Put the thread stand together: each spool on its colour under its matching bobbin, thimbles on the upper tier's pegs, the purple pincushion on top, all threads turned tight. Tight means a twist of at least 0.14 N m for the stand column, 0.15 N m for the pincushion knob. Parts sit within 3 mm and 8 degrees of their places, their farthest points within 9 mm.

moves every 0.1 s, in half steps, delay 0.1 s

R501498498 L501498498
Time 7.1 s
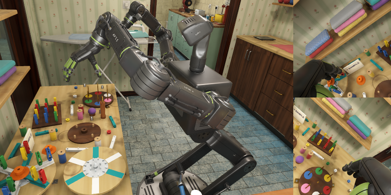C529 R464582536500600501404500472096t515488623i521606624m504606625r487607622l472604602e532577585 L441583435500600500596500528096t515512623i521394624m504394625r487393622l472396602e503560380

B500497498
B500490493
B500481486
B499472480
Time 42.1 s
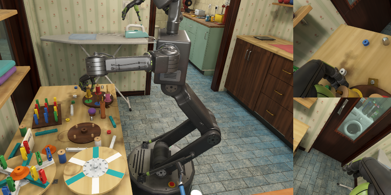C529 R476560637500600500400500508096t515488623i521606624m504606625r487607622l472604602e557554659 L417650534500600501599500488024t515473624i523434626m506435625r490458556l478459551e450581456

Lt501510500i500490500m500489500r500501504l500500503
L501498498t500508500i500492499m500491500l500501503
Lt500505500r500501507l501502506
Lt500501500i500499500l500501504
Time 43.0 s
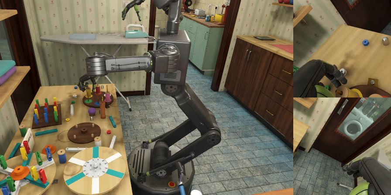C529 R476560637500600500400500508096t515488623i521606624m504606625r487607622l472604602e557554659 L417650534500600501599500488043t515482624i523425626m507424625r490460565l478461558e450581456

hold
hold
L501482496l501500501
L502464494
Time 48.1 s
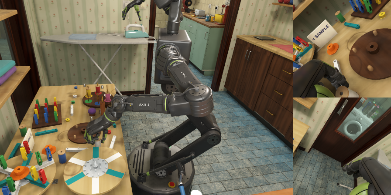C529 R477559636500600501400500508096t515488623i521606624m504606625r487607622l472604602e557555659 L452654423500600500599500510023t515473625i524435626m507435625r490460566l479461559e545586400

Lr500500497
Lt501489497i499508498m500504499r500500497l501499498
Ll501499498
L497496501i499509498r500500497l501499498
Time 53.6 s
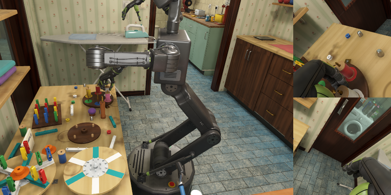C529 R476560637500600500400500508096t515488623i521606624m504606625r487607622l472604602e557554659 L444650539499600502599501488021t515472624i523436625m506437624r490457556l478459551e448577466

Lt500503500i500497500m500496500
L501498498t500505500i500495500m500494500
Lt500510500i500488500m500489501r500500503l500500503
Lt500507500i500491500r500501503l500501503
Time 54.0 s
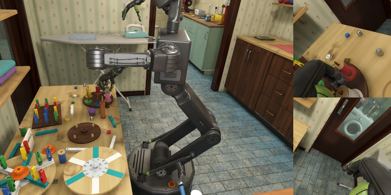C529 R476560637500600500400500508096t515488623i521606624m504606625r487607622l472604602e557554659 L444650539499600502599501488027t515475624i524433626m506434624r490457556l478459551e448577466

Li500495500r500502507l501502506
Lr500501504l500501503
L501496498r500501503
L499482496r500500502l500500502
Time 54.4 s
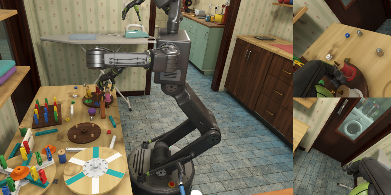C529 R476560637500600500400500508096t515488623i521606624m504606625r487607622l472604602e557554659 L444650539499600502599501488042t515482624i524424626m506425625r490459562l478460556e448577466

L496464492
L486446480r500500502
L473438463r500500502l500500502e513452450
L457452442500496500500r500500502e521460435
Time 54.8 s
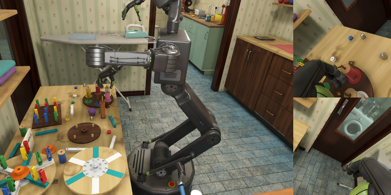C529 R476560637500600500400500508096t515488623i521606624m504606625r487607622l472604602e557554659 L442641536499600502599501488042t515482624i524424626m506425625r490459564l478460558e450570459

L443472427501490498500l501500501e526480424
L435488418501490498500e531490422
L432498415500490500500
L433502417499492502500
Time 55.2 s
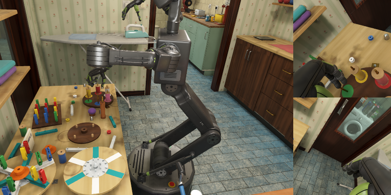C529 R476560637500600500400500508096t515488623i521606624m504606625r487607622l472604602e557554659 L429636520500600502600500494042t515482624i524424626m506425625r490459566l479460559e457567442

L435504418498492499500
L435504418498492499500
L433502417499492502500e530502457
L433502417499492502500e528498461
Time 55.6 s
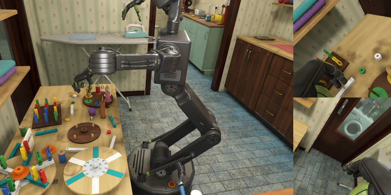C529 R476560637500600500400500508096t515488623i521606624m504606625r487607622l472604602e557555659 L416637504500600501600500500042t515482624i524424626m506425625r490459566l479460559e462569432

L433502417500492500500e523504470
L433504417500490500500e519506475
L435504418500490500500e515506482
L435502418499492502500e511506487
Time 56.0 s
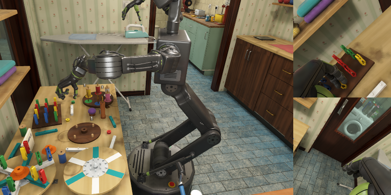C529 R476560637500600500400500508096t515488623i521606624m504606625r487607622l472604602e557555659 L401638486500600501600500507042t515482624i524424626m506425625r490459566l479460559e467569425

L435502418499492502500e507504492
L435502418500492500500
L435502418500492500500
L435502418499492502500
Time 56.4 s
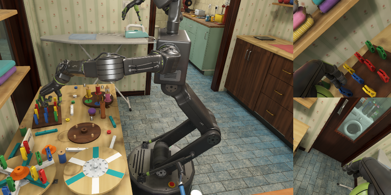C529 R476559637500600501400500508096t515488623i521606624m504606625r487607622l472604602e557555659 L385639465500600501599500513042t515482624i524424626m506425625r490459566l479460559e468571424

L437502421497490501500
L444504430497490501500
L451504440499490502500
L460506450
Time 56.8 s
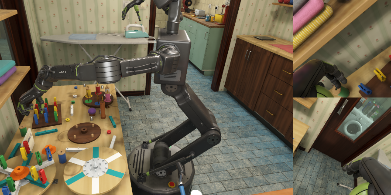C529 R476559637500600501400500508096t515488623i521606624m504606625r487607622l472604602e557555659 L371640449500600500598500520042t515482624i524424626m506425625r490459566l479460559e464575428

L468508459e484510522
L475514468500498500500
L483516477
L494510487
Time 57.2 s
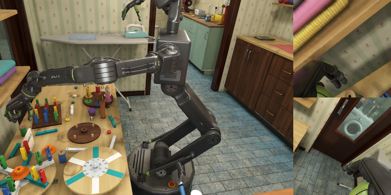C529 R476560637500600501400500508096t515488623i521606624m504606625r487607622l472604602e557555659 L365643441500600500597500523042t515482624i524424626m506425625r490459566l479460559e461577432

L499500496499500502500
hold
hold
hold
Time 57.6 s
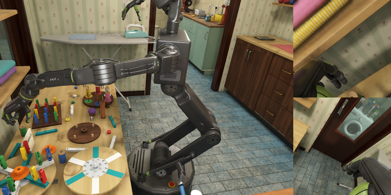C529 R476559637500600501400500508096t515488623i521606624m504606625r487607622l472604602e557555659 L364644439500600500597500523042t515482624i524424626m506425625r490459566l479460559e461578433

hold
L502498501
hold
L502498501
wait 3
L503512499
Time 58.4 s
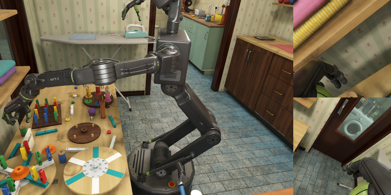C529 R476560637500600501400500508096t515488623i521606624m504606625r487607622l472604602e557555659 L364644440500600500597500523042t515482624i524424626m506425625r490459566l479460559e461578433

L503526499
L503534499
L503534499t500494500i500507500m500506500
L503526499t500488500i500513500m500512500
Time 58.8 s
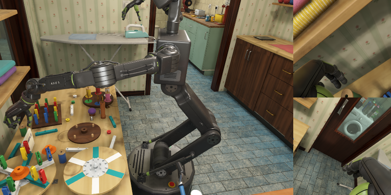C529 R476560637500600501400500508096t515488623i521606624m504606625r487607622l472604602e557555659 L364650440500600500597500523042t515482624i524425626m506425625r490459566l479460559e460581434

L503518499t500488500i500509500
Lt500496499i500503499m500502499
Lt501493498i499504498m500502499r500500498l500500498
L500498500t501490497i499506498m500503498r500500497
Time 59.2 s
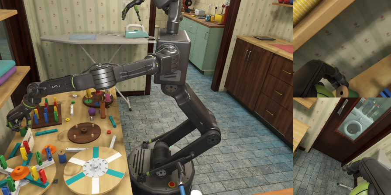C529 R476560637500600501400500508096t515488623i521606624m504606625r487607622l472604602e557555659 L364654440500600500597500523023t515472624i524434625m506434624r490459565l479460559e460584434

Ll500500497
Li499506499r500500497
L503498499i499507498r500500497l501499498
Ll501499498
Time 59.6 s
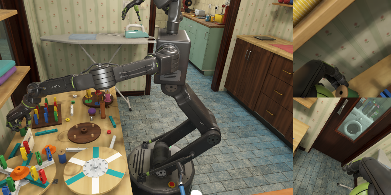C529 R476560637500600501400500508096t515488623i521606624m504606625r487607622l472604602e557555659 L364654440500600500597500523021t515471624i523434625m506435624r490459562l479460556e460584435

Lr500500497l501499498
L503494499
L504482499i500506499r500499497l500500498
L506464500
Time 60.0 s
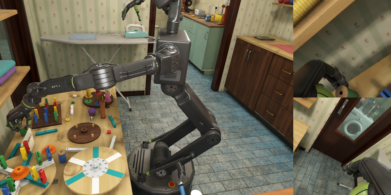C529 R476560637500600501400500508096t515488623i521606624m504606625r487607622l472604602e557555659 L364653440500600500597500523021t515471624i524435625m506436624r490459559l479459553e460583434

L514440503l499500498
L523418506t501491498m500503499r499499498l500499498e521452469
L532408511e526444467
L540408518e531448466
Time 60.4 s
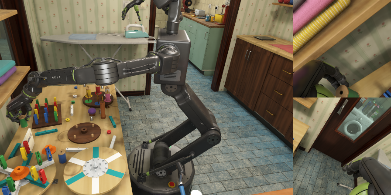C529 R476559637500600501400500508096t515488623i521606624m504606625r487607622l472604602e557555659 L367639441499600500597501523021t515471624i524435625m506436624r490458557l478459551e463577429

L549418536500502500500e530456470
L555434555501506498500e528464476
L558458569501512498500e521476482
L556478581500518500500e515486488
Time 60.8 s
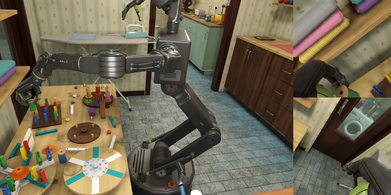C529 R476559637500600501400500508096t515488623i521606624m504606625r487607622l472604602e557555659 L378623451499600500598501520021t515471624i524435625m506436624r490458556l478458551e470566423

L557494586501518498500e508490494
L556498587501516498500e502490501
L556500589500516500500e495492507
L556500589500516500500t502491498i498507498m500504499r500499500e492492510
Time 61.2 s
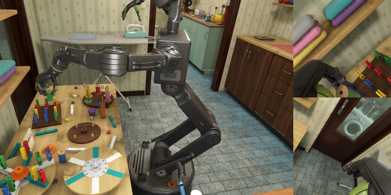C529 R476560637500600501400500508096t515488623i521606624m504606625r487607622l472604602e557555659 L392622472499600500600501505021t515471624i524435625m506436624r490458556l478458551e472563421

L556500587501516498500e486492516
L557500586501516498500e482492521
L556502587501516498500e481490523
L554500587500514500500e477488530
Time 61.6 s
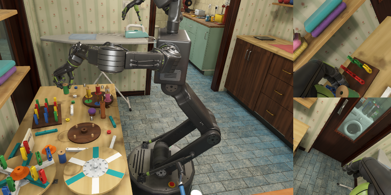C529 R476560637500600501400500508096t515488623i521606624m504606625r487607622l472604602e557555659 L403622490499600500600500495021t515471624i524435625m506436624r490457556l478458551e470562424

L555500585500514500500e473492535
L552500582501516498500e474490538
L544506568501516498500
L535510552502516501500
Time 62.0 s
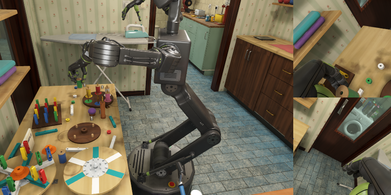C529 R476560637500600500400500508096t515488623i521606624m504606625r487607622l472604602e557555659 L415623510500600499598500482021t515471624i523435625m506437624r490457556l478458551e463559434

L527518537502518501500
L522526529501520498500
L513528517501518498500
L506524506502514501500
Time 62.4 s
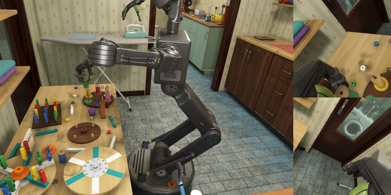C529 R476559637500600501400500508096t515488623i521606624m504606625r487607622l472604602e557555659 L420628517500600500595500468021t515471624i523435625m506437624r490457556l478458551e460562436

L503512499
L501502498500502500500
hold
hold
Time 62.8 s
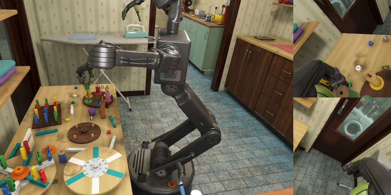C529 R476560637500600500400500508096t515488623i521606624m504606625r487607622l472604602e557555659 L420630518500600500594500465021t515471624i523435625m506437624r490457556l478458551e460563436

hold
hold
L499500496
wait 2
L501498496t500490497
hold
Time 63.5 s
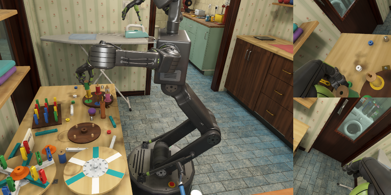C529 R476560637500600500400500508096t515488623i521606624m504606625r487607622l472604602e557555659 L419630517500600500594500465021t515471624i523435625m506437624r490457556l478458551e460564436

hold
L501506498
L501514498
L503520499
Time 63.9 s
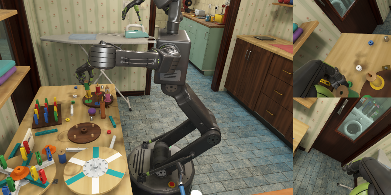C529 R476560637500600500400500508096t515488623i521606624m504606625r487607622l472604602e557555659 L419631517500600500594500465021t515471624i523435625m506436624r490457556l478458551e460564436

L501522498e495506507
L501536498
L501548498
L503554499
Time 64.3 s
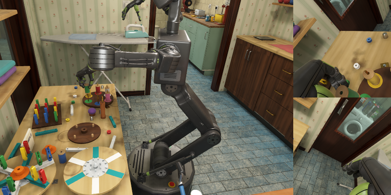C529 R476560637500600500400500508096t515488623i521606624m504606625r487607622l472604602e557555659 L420639517500600500594500465021t515471624i523435625m506436624r490457556l478458551e459569437

L503550499
L501538498
L501524496t501493499i500505499m500502499
L501512496t500498500i500502500m500501500
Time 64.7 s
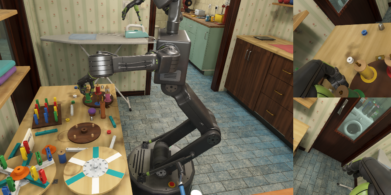C529 R476560637500600500400500508096t515488623i521606624m504606625r487607622l472604602e557555659 L419648517500600500594500465021t515471624i523435625m506436624r490457556l478458551e458574438

L501504498t500501500i500499500m500499500
L501500498t500503500i499497500m500497500
Lt500505500i499495500m500495500
Lt500509500i500490500m500490501r500501502l500502504
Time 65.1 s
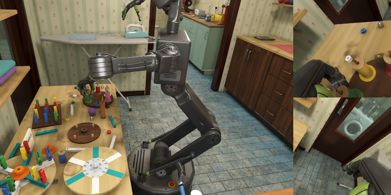C529 R476560637500600500400500508096t515488623i521606624m504606625r487607622l472604602e557555659 L420650517500600500594500465025t514474624i523433626m506434624r490457556l478458551e458575438

Lt501507500i500492500r500502506l500501503
Lr500501504l501502506
Li500499500r500501503l501501504
L501496498m500499500r500500502l500500503
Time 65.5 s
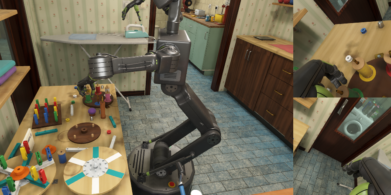C529 R476560637500600500400500508096t515488623i521606624m504606625r487607622l472604602e557555659 L420650517500600500594500465041t515481624i523424626m506425625r490459561l479460556e458575438

L501482498l500500502e500484500
L501464496r500500502l500500502e504472495
L501444490r500500502e511464487
L503434478r500500502e521462476
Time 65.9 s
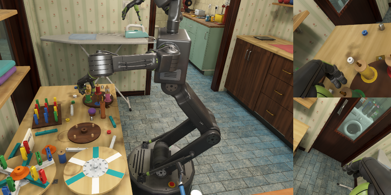C529 R476559637500600501400500508096t515488623i521606624m504606625r487607622l472604602e557555659 L419646517500600500594500465042t515482624i523425626m506425625r490459563l478461558e458572438

L503448448500508500500r500500502e539472450
L501476418500514500500e555492428
L501494401500516500500e569498418
L502506397500516500500r500501501
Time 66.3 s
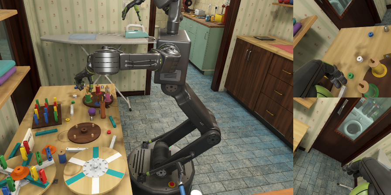C529 R476559637500600500400500508096t515488623i521606624m504606625r487607622l472604602e557555659 L420636504500600500591500459042t515482624i523425626m506425625r490459565l478461559e470566422

L501508399500514500500
L501506399500514500500
L501506399500516500500
L501508399500516500500l500500501
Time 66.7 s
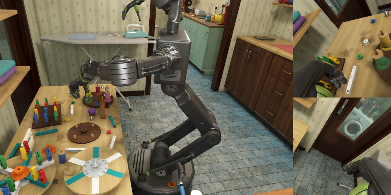C529 R476559637500600500400500508096t515488623i521606624m504606625r487607622l472604602e557555659 L420638481499600500586501449042t515482624i523425626m506425625r490460566l478461559e487570409

L500508398500516500500e562512469
L500506398498516499500
L501506399498516499500
L501508399498516499500
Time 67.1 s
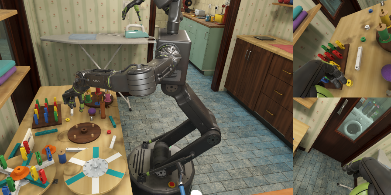C529 R476559637500600501400500508096t515488623i521606624m504606625r487607622l472604602e557555659 L420639459500600500579501439042t515482624i523425626m506425625r490460566l478461560e501574402

L501508399500516500500
L501508399500516500500
L501508399498516499500
L501508401498516499500
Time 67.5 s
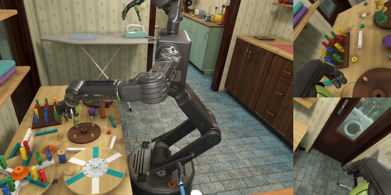C529 R476559636500600501400500508096t515488623i521606624m504606625r487607622l472604602e557555659 L421641436500600501572501431042t515482624i523425626m506425625r490460566l478461560e507577400

L498506402499516502500
L498506402499516502500
L500506409498514499500e476496509
L501506418498512499500e469494510
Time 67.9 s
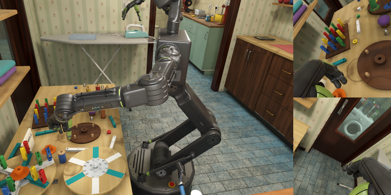C529 R476559636500600501400500508096t515488623i521606624m504606625r487607622l472604602e557555659 L421643416499600501565501424042t515482624i523425626m506425625r490460566l478461560e506577400

L500504439498510499500
L499502460498506499500
L499500478
hold
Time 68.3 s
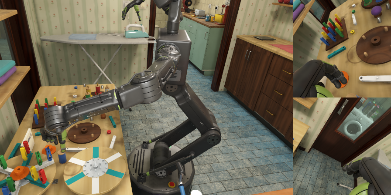C529 R476559636500600501400500508096t515488623i521606624m504606625r487607622l472604602e557555659 L421644402500600500559500419042t515482624i523425626m506425625r490460566l478461560e500577402

L501498503500502500500
L501498503
hold
L499500502
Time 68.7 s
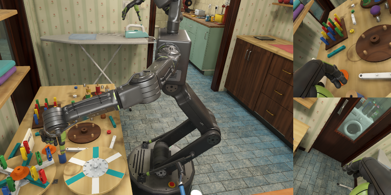C529 R476559636500600501400500508096t515488623i521606624m504606625r487607622l472604602e557555659 L421644401500600500558501419042t515482624i523425626m506425625r490460566l478461560e500577402

L497514503
L497528503
L499534504
L499534502t500495501i500507500m500506500
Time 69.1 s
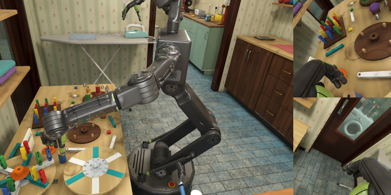C529 R476559636500600501400500508096t515488623i521606624m504606625r487607622l472604602e557555659 L421650402500600500558500418042t515482624i523425626m506425625r490460566l478461560e498578403

L499528502t500489501i500512500m500512500
L500518500t500489500
L500508500t500495499i500503499m500502499l501500499
Lt500492498i500504499m500503499r500499498l501500498
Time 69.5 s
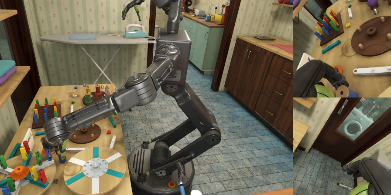C529 R476559636500600501400500508096t515488623i521606624m504606625r487607622l472604602e557555659 L421654402500600500558500419023t515473625i524434626m506435625r490460566l478461560e496580404

Lt501489497i499506498m500504498r500500497l501500497
hold
Li499508498r500500497l501500497
Lt501494499i499506499m500502500r500500497
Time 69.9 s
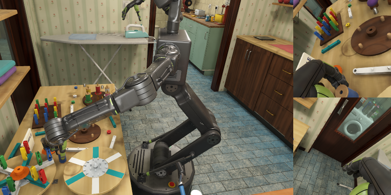C529 R476559636500600501400500508096t515488623i521606624m504606625r487607622l472604602e557555659 L421654402500600500558500419021t515471624i524434625m506436624r490460563l479461557e496580404

Ll500500498
Lr500500497l500500498
Lm500502499l500500498
hold
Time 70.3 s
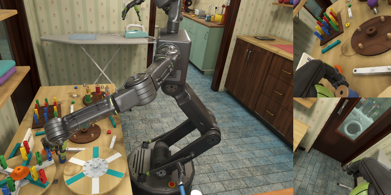C529 R476559636500600501400500508096t515488623i521606624m504606625r487607622l472604602e557555659 L421654402500600500558500419022t515472624i523435626m506436625r490460560l479460554e496580404

L501498503r500499498l500499498
L501498504
hold
Lr499499499l500499499
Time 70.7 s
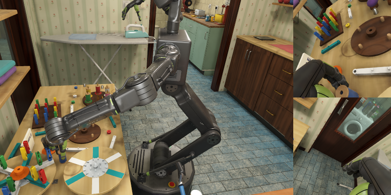C529 R476559636500600501400500508096t515488623i521606624m504606625r487607622l472604602e557555659 L421654402500600500558500419022t515472624i523435626m506436625r490459557l478459552e497580403

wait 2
L500484500r500498499
L501464503
L502440507
L502426518
